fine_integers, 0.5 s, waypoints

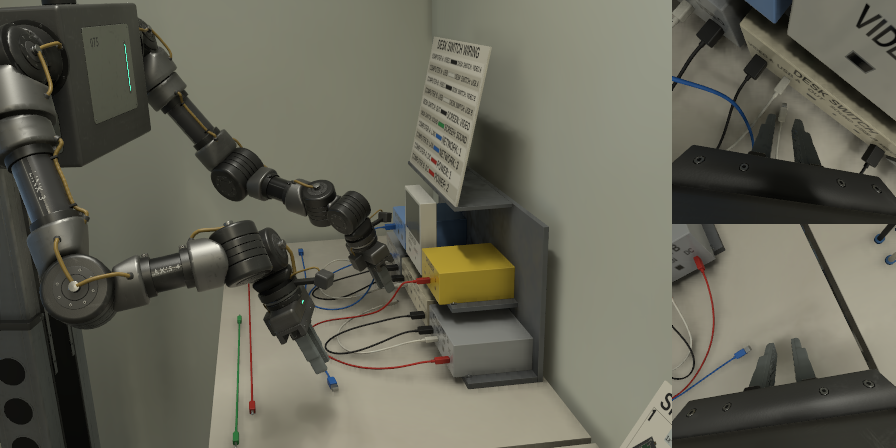R 536 -263 909, 43 0 -91, 0 -100 0, 22. L 627 213 854, 34 25 -91, 59 -81 0, 24. Base. Camera 698 -1356 1486, -11 95 -29, 99 10 -5
53621,-26336,90895,30659,6,6841,2181,62721,21288,85392,-28002,-9147,-6240,2400,0,0,0

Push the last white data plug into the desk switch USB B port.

53626,-26343,90889,30673,-9,6822,2181,63348,21847,81558,-27807,-9544,-6176,2400,11,0,-1
